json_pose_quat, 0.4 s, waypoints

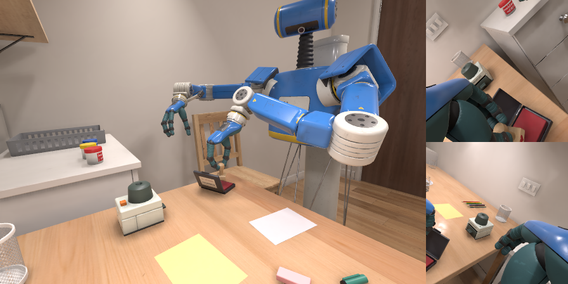R 574 -141 918, -2 38 -92, 87 45 17, 84, tips 15 -3 125, 21 96 125, 4 96 125. L 517 50 833, 0 0 -100, -100 -6 0, 14, tips 15 -31 124, 21 -58 125, 4 -62 125. Camera 845 603 1052, -47 -85 -22, -87 49 -5
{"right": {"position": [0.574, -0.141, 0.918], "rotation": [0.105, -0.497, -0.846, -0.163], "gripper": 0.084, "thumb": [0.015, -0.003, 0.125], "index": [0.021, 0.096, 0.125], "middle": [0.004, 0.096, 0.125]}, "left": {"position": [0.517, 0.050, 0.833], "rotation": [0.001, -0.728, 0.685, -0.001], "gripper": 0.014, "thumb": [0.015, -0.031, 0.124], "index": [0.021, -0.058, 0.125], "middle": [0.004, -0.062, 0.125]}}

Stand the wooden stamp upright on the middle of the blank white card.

{"right": {"position": [0.574, -0.140, 0.919], "rotation": [0.105, -0.497, -0.846, -0.162], "thumb": [0.015, -0.002, 0.125], "index": [0.021, 0.097, 0.125], "middle": [0.004, 0.097, 0.125]}, "left": {"position": [0.489, 0.131, 0.843], "rotation": [0.000, -0.728, 0.685, -0.001], "gripper": 0.000, "thumb": [0.016, -0.043, 0.121], "index": [0.021, -0.053, 0.123], "middle": [0.004, -0.056, 0.123]}}
